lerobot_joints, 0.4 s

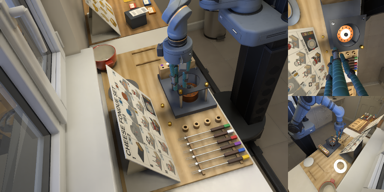R joints 11 -60 36 90 -17 63 88, 480 280 980, 1 0 -100, -83 -56 -1, 28. Torso joints 793. Base. Camera 694 929 1662, -7 -68 -73, -96 24 -13
{"j1.pos": 10.6, "j2.pos": -59.9, "j3.pos": 35.7, "j4.pos": 90.1, "j5.pos": -17.1, "j6.pos": 63.0, "j7.pos": 88.4, "grip.pos": 22, "t1.pos": 792.8, "forward.pos": 0.0, "left.pos": 0.0, "turn_left.pos": 0.0}

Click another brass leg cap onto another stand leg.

{"j1.pos": 12.2, "j2.pos": -54.4, "j3.pos": 39.9, "j4.pos": 86.9, "j5.pos": -17.1, "j6.pos": 62.2, "j7.pos": 87.3, "grip.pos": 22, "t1.pos": 792.7, "forward.pos": 0.0, "left.pos": 0.0, "turn_left.pos": 0.0}
